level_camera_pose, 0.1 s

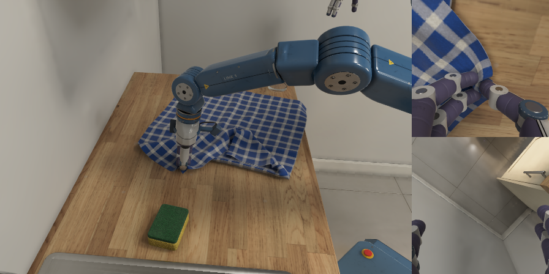R 533 419 1384, -4 100 -6, -79 -7 -61, 126, tips 0 -75 146, 12 74 147, -12 74 147. L -46 623 717, -9 100 1, -1 1 -100, 0, tips 0 7 146, 12 -10 145, -12 -6 148. Camera 646, 1 60 80, 100 -2 0
R633605596496600494421493439126t500500500i500500500m500500500 L489656429491600501499501400000t500500500i500500500m500500500

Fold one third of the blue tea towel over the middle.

L488650432t500492497m500509496
